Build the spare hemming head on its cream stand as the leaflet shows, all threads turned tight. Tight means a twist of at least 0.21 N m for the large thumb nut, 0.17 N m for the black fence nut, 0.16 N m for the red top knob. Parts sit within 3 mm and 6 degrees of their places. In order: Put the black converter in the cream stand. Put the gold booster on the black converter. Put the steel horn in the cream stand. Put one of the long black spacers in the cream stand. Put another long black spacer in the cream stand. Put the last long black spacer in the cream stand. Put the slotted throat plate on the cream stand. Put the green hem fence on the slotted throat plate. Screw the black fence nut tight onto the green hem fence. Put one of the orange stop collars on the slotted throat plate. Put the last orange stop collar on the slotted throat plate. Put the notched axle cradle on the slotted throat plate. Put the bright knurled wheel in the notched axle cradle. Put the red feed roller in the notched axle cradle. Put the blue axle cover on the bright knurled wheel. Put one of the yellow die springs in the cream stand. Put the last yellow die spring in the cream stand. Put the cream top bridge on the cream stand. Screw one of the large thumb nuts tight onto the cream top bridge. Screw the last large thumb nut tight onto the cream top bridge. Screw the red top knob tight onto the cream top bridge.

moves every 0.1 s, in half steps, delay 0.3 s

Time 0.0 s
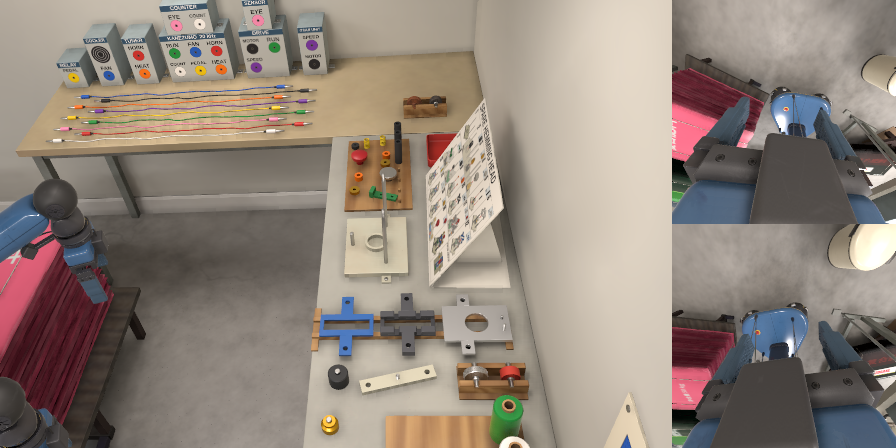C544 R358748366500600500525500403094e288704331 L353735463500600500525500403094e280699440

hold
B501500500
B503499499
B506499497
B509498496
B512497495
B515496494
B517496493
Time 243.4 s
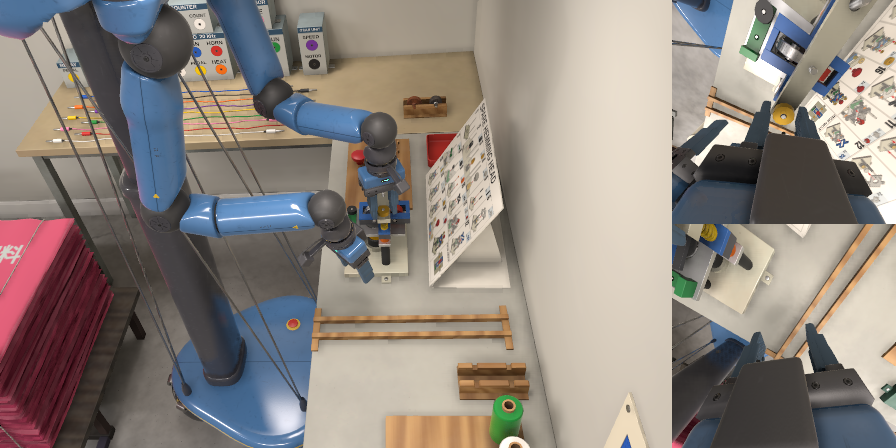C544 R488759480520597516563500422060e396698476 L504747513500600500596500528037e444697565

hold
L500500502500526500500
L500500502500570500500
L500500502500600500500
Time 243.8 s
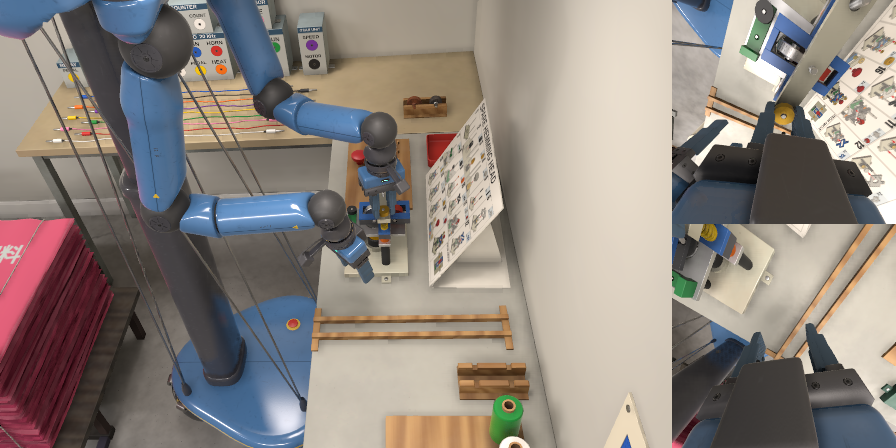C544 R488759480520597516563500422060e396698476 L504747513500600500596500528027e444697565

L500500500500610500500
L500500500500612500500
L500500500500612500500
L500500500500612500500
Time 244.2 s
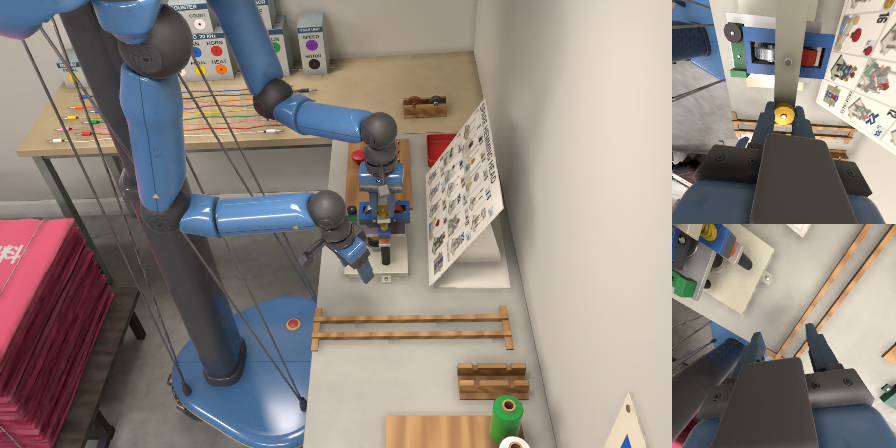C544 R488759480520597516563500422060e396698476 L504747513500600500596500473027e444697565

L500500500500612500500
L500500500500612500500
L500502500500612500500
L500502500500610500500
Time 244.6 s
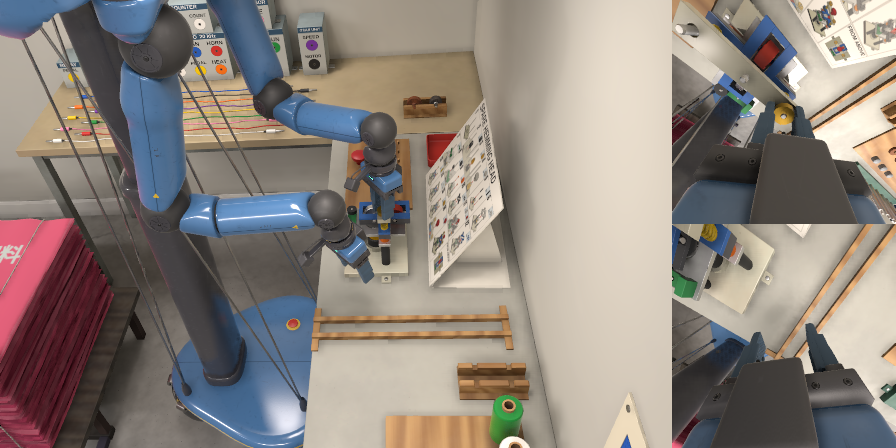C544 R488759480520597516563500422060e396698476 L504747513500600500543500410027e444697565

L502502500500610500500
L500502500500612500500
L500502500500612500500
L500502500500612502500
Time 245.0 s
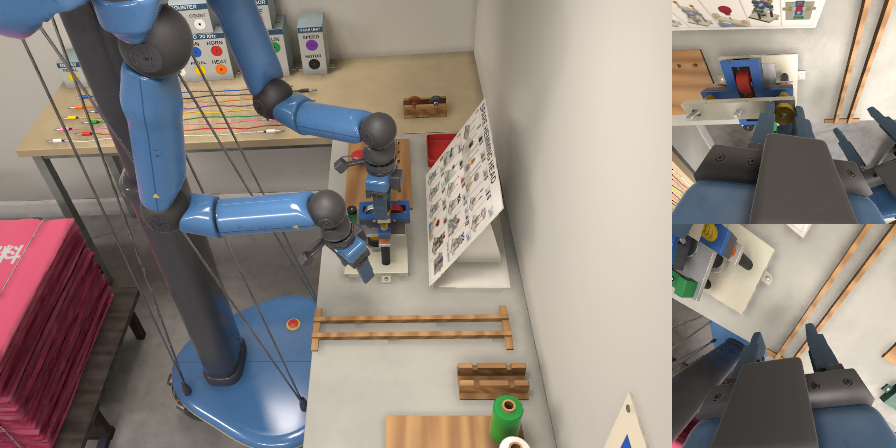C544 R488759480520597516563500422060e396698476 L504747513500600500461500408027e444697565

L500502500500612502500
L500502500500612500500
L500502500500612500500
L500502498500612502500
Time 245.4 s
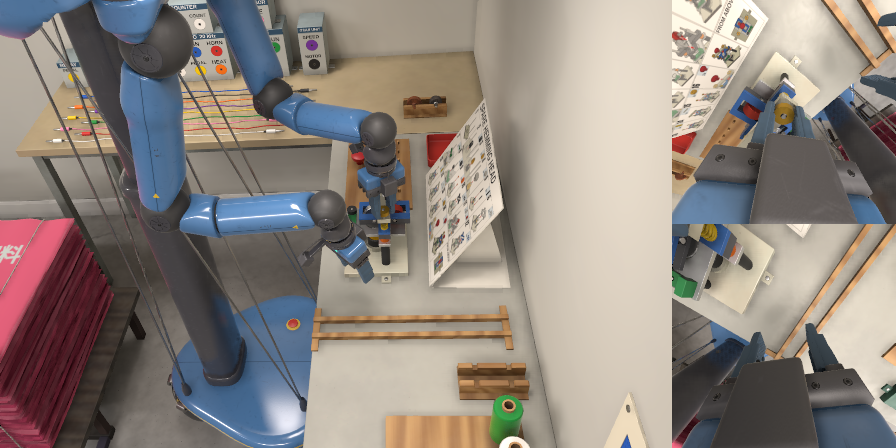C544 R488759480520597516563500422060e396698476 L504747513500600500405500468027e444697565

L500502498500612502500
L500502500500612500500
L500502500500612500500
L500502500500612500500
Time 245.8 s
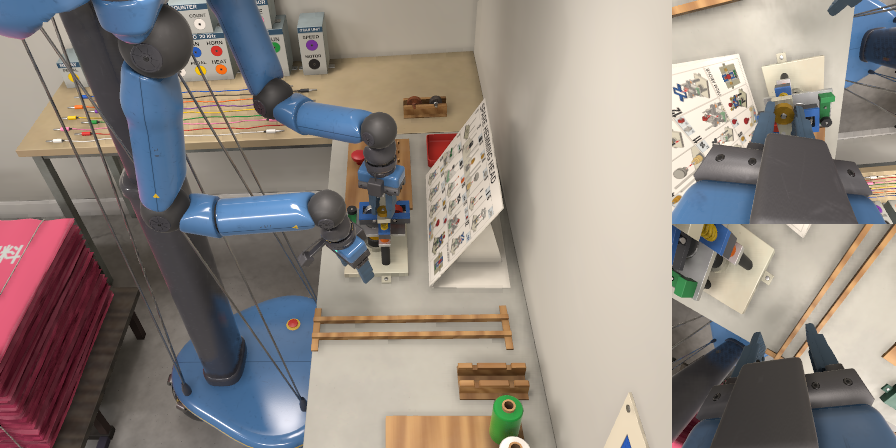C544 R488759480520597516563500422060e396698476 L504747513500600500413500550027e444697565

L498502500500612500500
L498502500500610500500
L498502500500612500500
L498502500500588500500
